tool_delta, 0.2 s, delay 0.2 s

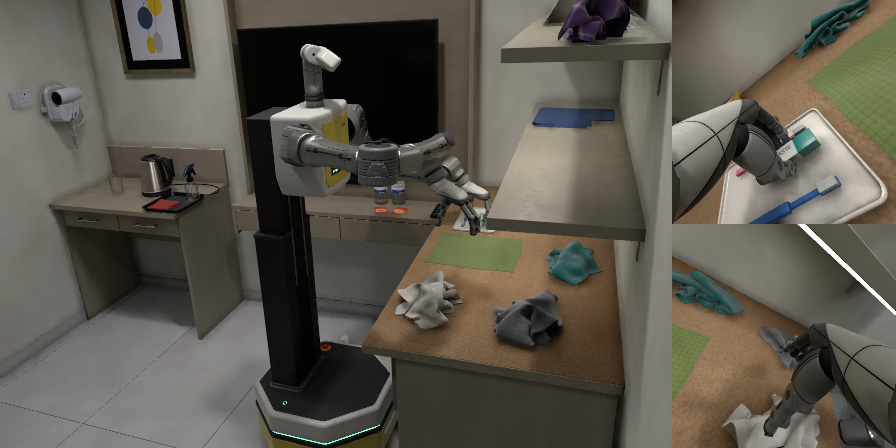R 321 676 1659, 0 100 0, 78 0 -62, 104, tips 9 -10 133, 25 112 135, 7 113 135, -11 113 131. L 505 857 2168, 6 100 -2, -92 6 38, 23, tips 15 -31 134, 25 -70 135, 7 -70 135, -11 -69 131. Base. Camera 887, -2 36 93, 100 7 0

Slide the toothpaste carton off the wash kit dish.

R500500500 L508498472500500500485t499494499i500502500m500502500r500502499 B500500500
